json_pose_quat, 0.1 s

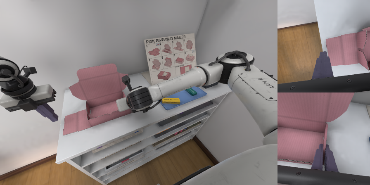R 518 -115 32, 65 2 -76, 2 -100 0, 6. L 533 218 60, 9 -1 -100, 1 -100 1, 0. Base. Head -22 42. Camera 147 -31 451, 69 -28 -67, -37 -93 0
{"right": {"position": [0.518, -0.115, 0.032], "rotation": [0.005, -0.937, -0.010, -0.349], "gripper": 0.006}, "left": {"position": [0.533, 0.218, 0.060], "rotation": [0.005, 0.999, 0.006, 0.043], "gripper": 0.000}, "base": [0.000, 0.000, 0.000], "head": [-0.384, 0.734]}

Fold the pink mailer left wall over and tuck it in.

{"right": {"position": [0.517, -0.116, 0.025], "rotation": [0.002, -0.939, -0.007, -0.344], "gripper": 0.002}, "left": {"position": [0.532, 0.221, 0.023], "rotation": [-0.001, 0.999, 0.005, 0.041], "gripper": 0.001}}
